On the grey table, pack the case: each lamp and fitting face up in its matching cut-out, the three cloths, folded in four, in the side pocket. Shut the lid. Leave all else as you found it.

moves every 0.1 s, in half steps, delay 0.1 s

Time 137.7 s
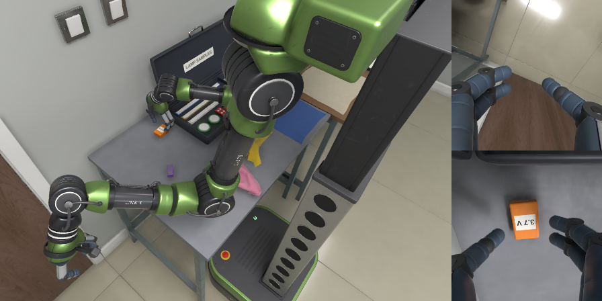C550 R441721473500600501583500444053t500464646i512535647m488535647e542659454 L414696320501600500468500405037t500528646i512474647m488474647e499668357

hold
R502502499t500502500i500499500m500499500
R502506501498498501500t500506499i500496500m500496500
R504514501t500503500i500498500m500498500
R505520503t500499500
R505526503t500498500
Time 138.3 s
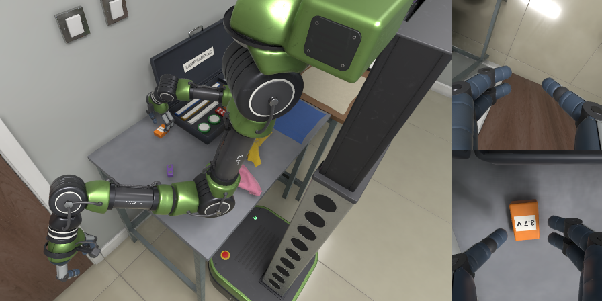C550 R441723473500600500583500445047t500468645i512533647m488533647e542659454 L414696320501600500468500405037t500528646i512474647m488474647e499668357

R505526503
R504526501
R502524501
R502520501
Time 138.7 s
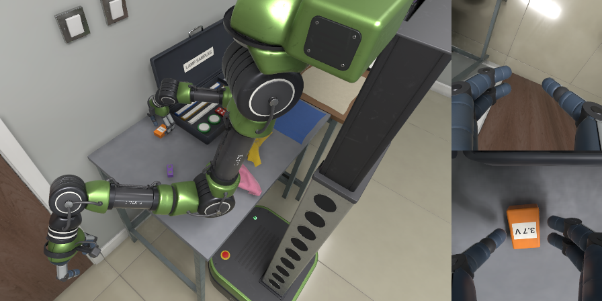C550 R442727473500600500583500445049t500466645i512533647m488533647e542659454 L414696320501600500468500405037t500528646i512474647m488474647e499668357

R502514501
hold
hold
hold
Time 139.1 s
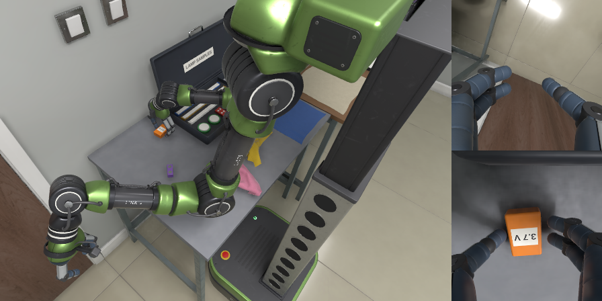C550 R442730473500600500583500445049t500466645i512533647m488533647e541659454 L414696320501600500468500405037t500528646i512474647m488474647e499668357

Rt500504500i500496500m500496500
Rt500505500i500495500m500495500
Rt500505500i500495500m500495500
Rt500505500i500495500m500495500
Rt500505500i500495500m500495500
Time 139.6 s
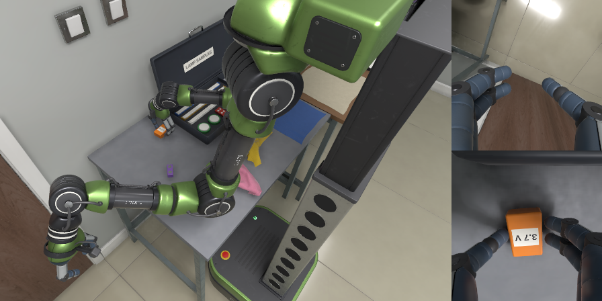C550 R442730473500600500583500445040t500471645i512528647m488528647e541659454 L414696320501600500468500405037t500528646i512474647m488474647e499668357

Rt500502500i500495500m500495500
Ri500498499m500499499
R502500499t500505499i500496499m500497499
Rt500509497i500495498m500495498
Rt500510497i500494498m500494498
Ri500493498m500493498
hold
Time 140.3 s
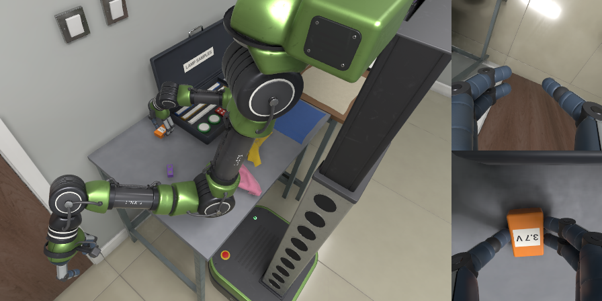C550 R442730473500600500583500445035t500474645i512526646m488526646e541659454 L414696320501600500468500405037t500528646i512474647m488474647e499668357

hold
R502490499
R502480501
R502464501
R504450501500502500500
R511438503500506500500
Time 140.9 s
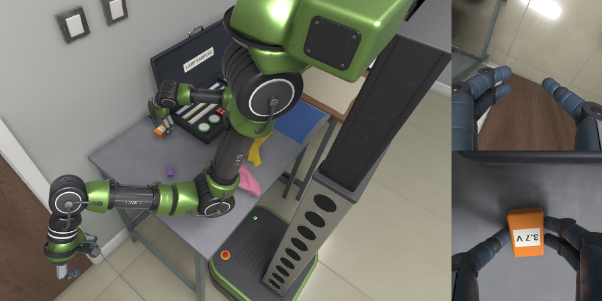C550 R442727473500600500583500445035t500474645i512526646m488526646e542659454 L414696320501600500468500405037t500528646i512474647m488474647e499668357

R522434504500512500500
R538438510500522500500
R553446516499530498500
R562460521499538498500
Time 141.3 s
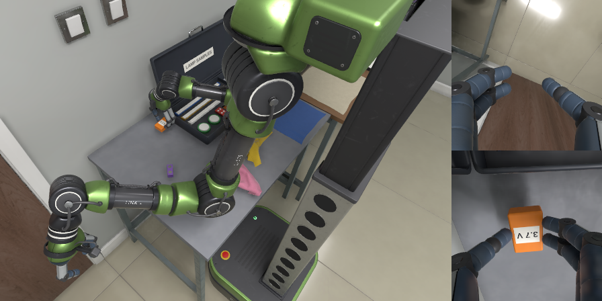C550 R446716474499600500578500438030t500476644i512525646m488522645e547661453 L414696320501600500468500405037t500528646i512474647m488474647e499668357

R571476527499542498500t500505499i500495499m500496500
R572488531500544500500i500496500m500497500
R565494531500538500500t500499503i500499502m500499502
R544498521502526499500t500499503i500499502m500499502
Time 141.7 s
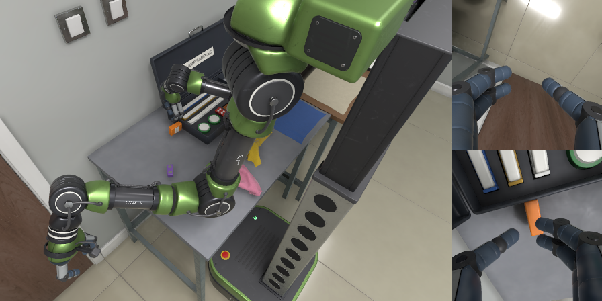C550 R457712479499600499561500420017t500483643i512518645m488518645e555665453 L414696320501600500468500405037t500528646i512474647m488474647e499668357

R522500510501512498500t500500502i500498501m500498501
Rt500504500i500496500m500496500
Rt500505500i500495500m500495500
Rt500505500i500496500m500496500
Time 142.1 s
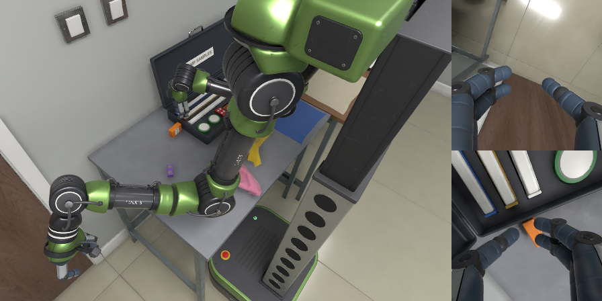C550 R461712481500600500554500416015t500484645i512516646m488516646e556665453 L414696320501600500468500405037t500528646i512474647m488474647e499668357

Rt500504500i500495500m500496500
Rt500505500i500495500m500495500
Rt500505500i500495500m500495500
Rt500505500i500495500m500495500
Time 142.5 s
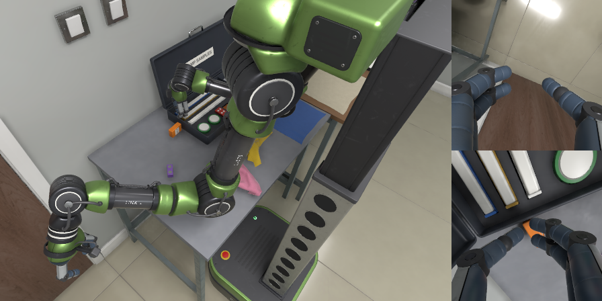C550 R461712481500600500554500416004t500489645i512510647m488511647e556665453 L414696320501600500468500405037t500528646i512474647m488474647e499668357

Rt500493500i500506500m500505500
R499500498501498502500t500484500i500515500m500515500
R497500497501494502500t500476500i500523500m500523500
R494500495500488500500t500475500i500526500m500525500
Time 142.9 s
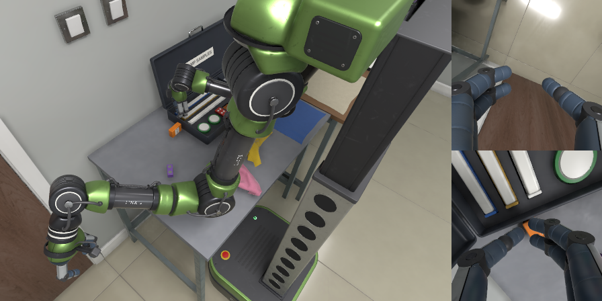C550 R461712481500600500555500416018t500481646i512517647m488517647e556665453 L414696320501600500468500405037t500528646i512474647m488474647e499668357

R492502494500484500500t500477500i500524500m500524500
R487502491500482500500m500516500
R485502490500480500500i500508500
R485502490500480500500
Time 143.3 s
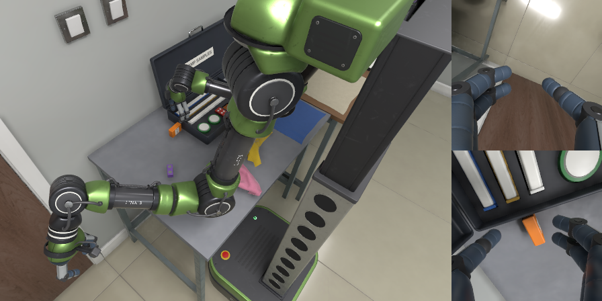C550 R458712479500600500562500422069t500456646i512542647m488542647e555665453 L414696320501600500468500405037t500528646i512474647m488474647e499668357

R485504490499480502500
R487504491499480502500
R487504491501480502500
R487508491500478500500
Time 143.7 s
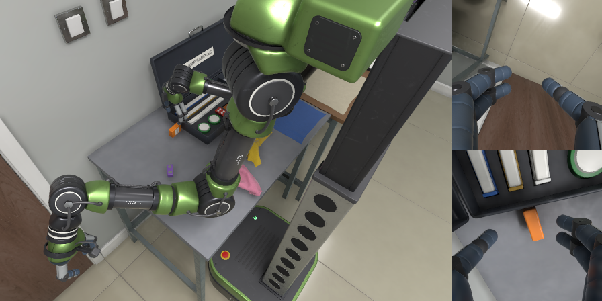C550 R455713478500600500571500430071t500455646i512543647m488544647e554664453 L414696320501600500468500405037t500528646i512474647m488474647e499668357

R487514491500478500500
R490522493500480500500
R490526495501482502500
R493526496499486502500
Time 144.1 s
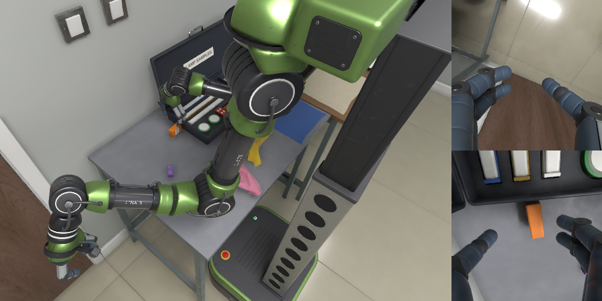C550 R453716476500600500579500439072t500455646i512543647m488544647e553664454 L414696320501600500468500405037t500528646i512474647m488474647e499668357

R497522497498490501500
R499518498500494500500
R502516499
R502514501
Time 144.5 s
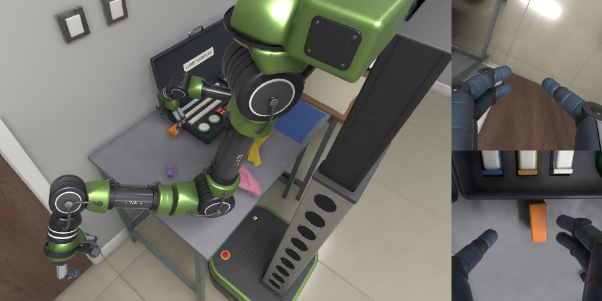C550 R452720476500600500583500444072t500455646i512543647m488544647e552664454 L414696320501600500468500405037t500528646i512474647m488474647e499668357

R502514501
R502514501
R502514499
R504514499
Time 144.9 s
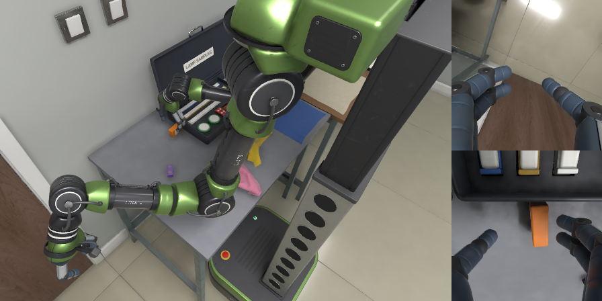C550 R452723476500600500583500444072t500455646i512543647m488544647e552664454 L414696320501600500468500405037t500528646i512474647m488474647e499668357

R502512499
R502508501
R502506501
hold
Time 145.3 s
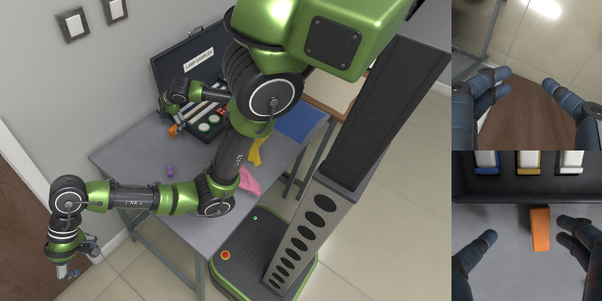C550 R452725476500600500583500444072t500455646i512543647m488544647e552664454 L414696320501600500468500405037t500528646i512474647m488474647e499668357

hold
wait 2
R500498500
R499498502
R495500504498498501500
